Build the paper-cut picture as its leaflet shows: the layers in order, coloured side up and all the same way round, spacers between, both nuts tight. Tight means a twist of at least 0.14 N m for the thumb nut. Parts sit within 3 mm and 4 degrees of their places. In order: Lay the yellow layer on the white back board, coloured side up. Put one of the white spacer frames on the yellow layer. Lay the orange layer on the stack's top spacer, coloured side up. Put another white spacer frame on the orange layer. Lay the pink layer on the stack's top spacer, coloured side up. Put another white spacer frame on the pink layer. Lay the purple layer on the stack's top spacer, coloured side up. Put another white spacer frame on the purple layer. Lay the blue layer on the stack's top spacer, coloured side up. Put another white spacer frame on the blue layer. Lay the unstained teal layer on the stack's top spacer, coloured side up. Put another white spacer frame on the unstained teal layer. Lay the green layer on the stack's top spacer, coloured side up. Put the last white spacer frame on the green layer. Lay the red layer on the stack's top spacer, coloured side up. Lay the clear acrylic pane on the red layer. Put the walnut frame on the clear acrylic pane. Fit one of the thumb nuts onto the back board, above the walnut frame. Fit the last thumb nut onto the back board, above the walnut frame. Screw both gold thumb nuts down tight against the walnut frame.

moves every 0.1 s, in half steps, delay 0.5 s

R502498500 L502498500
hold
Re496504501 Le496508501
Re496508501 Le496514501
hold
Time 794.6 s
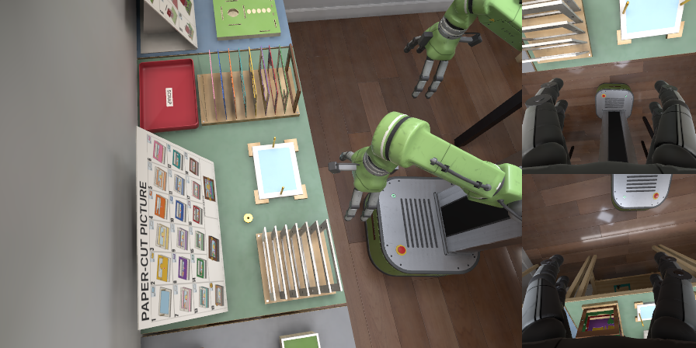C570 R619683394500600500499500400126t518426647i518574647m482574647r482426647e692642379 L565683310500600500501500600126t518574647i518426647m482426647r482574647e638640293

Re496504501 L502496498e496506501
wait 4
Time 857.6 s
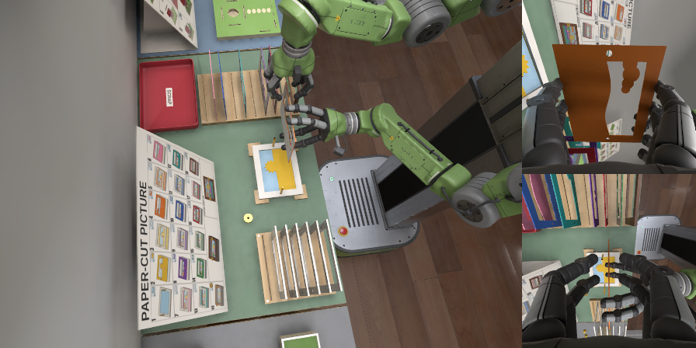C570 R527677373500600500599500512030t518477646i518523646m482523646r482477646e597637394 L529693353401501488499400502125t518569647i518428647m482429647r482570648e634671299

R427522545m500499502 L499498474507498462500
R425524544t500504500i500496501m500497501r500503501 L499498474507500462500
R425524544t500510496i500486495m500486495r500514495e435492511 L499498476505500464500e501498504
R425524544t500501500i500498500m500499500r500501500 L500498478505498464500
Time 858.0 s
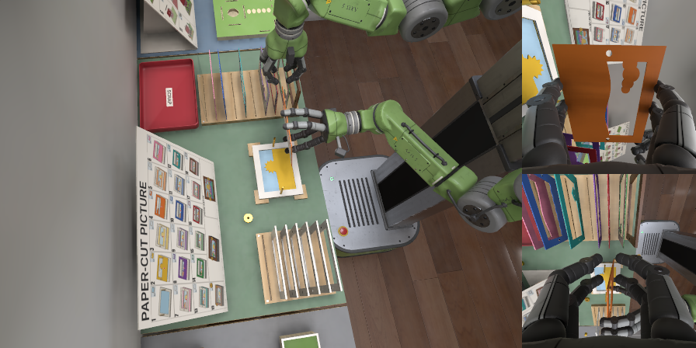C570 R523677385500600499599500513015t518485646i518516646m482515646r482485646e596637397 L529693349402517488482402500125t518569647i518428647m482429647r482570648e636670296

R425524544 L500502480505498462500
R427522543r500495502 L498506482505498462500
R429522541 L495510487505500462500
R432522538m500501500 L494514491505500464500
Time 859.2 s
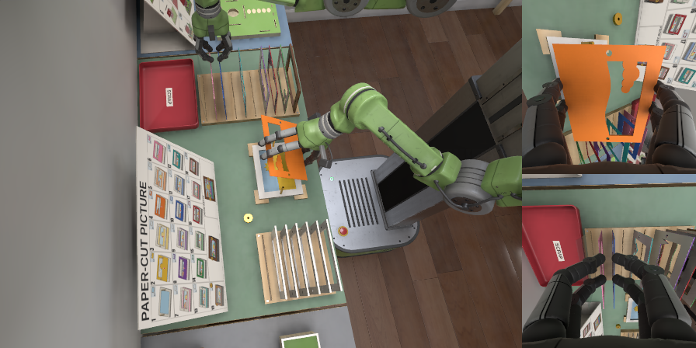C570 R477693414501600499599499513009t518488647i518512647m482512647r482488647e552627407 L527700338450587494414450489125t518569647i518428647m482429647r482570648e622667307

L495528497504500469500
L500528498504500477500
L502518498501500485500
L502508498500500492500
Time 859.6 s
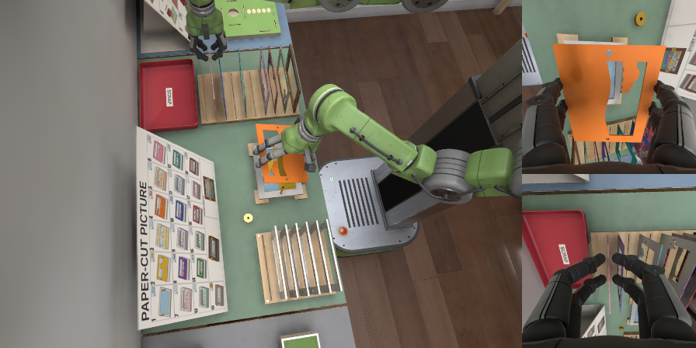C570 R475694414500600499599500513009t518488647i518513647m482512647r482488647e552627407 L526705336477597497404477488125t518569647i518428647m482429647r482570648e609663311

hold
hold
hold
L502500498
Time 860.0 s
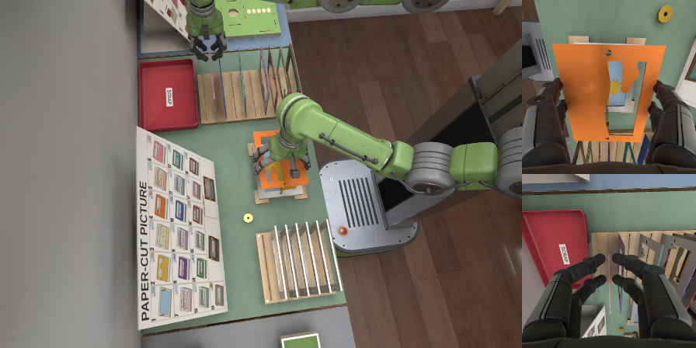C570 R475694414500600499599500513009t518488647i518513647m482512647r482488647e552627407 L526711336497600500401497487125t518569648i518428647m482428647r482569648e601661312

L502502498
L502504498
L499506496
L499512496500500498500
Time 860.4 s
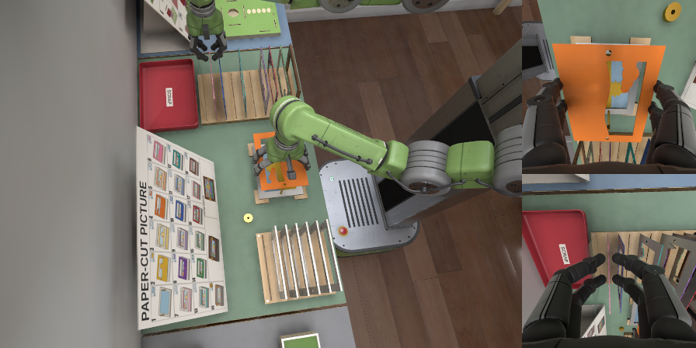C570 R475694414500600499599500513009t518488647i518513647m482512647r482488647e552627407 L526712336500600500401500487125t518569648i518428647m482428647r482569648e599660313

L499518496
L502522498
L502528498
L502536500
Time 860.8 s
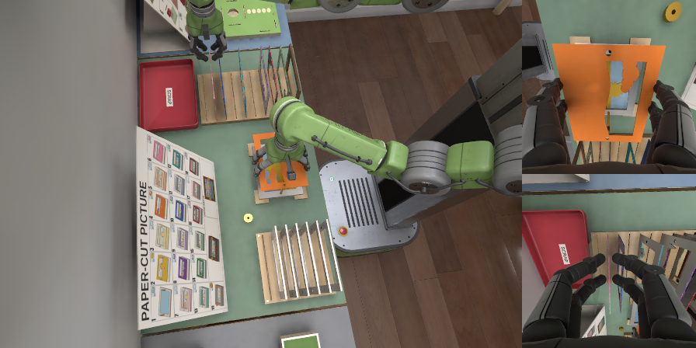C570 R475694414500600499599500513009t518488647i518513647m482512647r482488647e552627407 L525713335500600500401500487125t518569648i518428647m482428647r482569648e599660313

L504542497
L504544497
L502538500
L502526500t500478504r500475505
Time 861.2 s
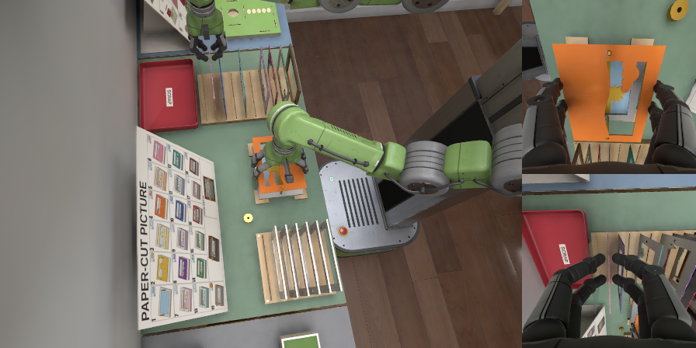C570 R475694414500600499599500513009t518488647i518513647m482512647r482488647e552627407 L525717335502600500401502487125t518569648i518428647m482428647r482569648e598660313

L504514497t500488503i500515504m500514504r500486504
L504506497t500499500i500501500m500501500r500499500
Lt500501500i500499500m500499500r500501500
Lt500502500i500499500m500499500r500502500
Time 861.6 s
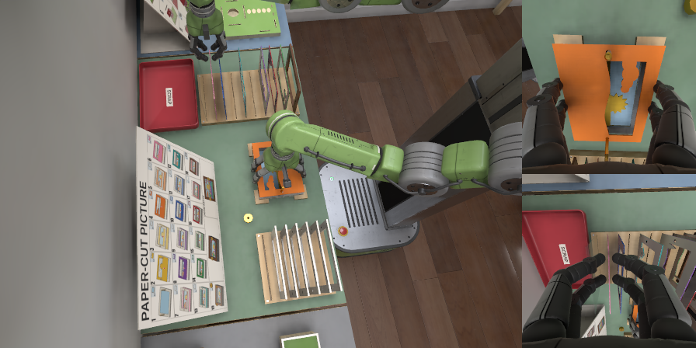C570 R475694414500600499599500513009t518488647i518513647m482512647r482488647e552627407 L525727335502600500401502487125t518569648i518428647m482428647r482569648e598662313

Lt500502500i500499499m500499499r500501499
Lt500502500i500498499m500498499r500502499
Lt500506497i500495497m500495497r500506497
Lt500506497r500507497
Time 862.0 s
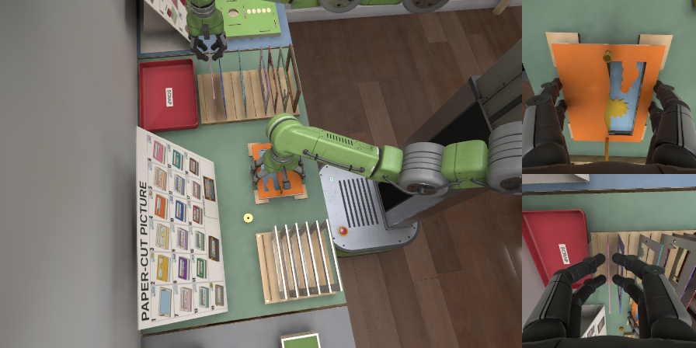C570 R475694414500600499599500513009t518488647i518513647m482512647r482488647e552627407 L525729335501600500401501487126t518570647i518426646m482426647r482570648e598662313

Li500498499m500498499r500505498
hold
hold
hold
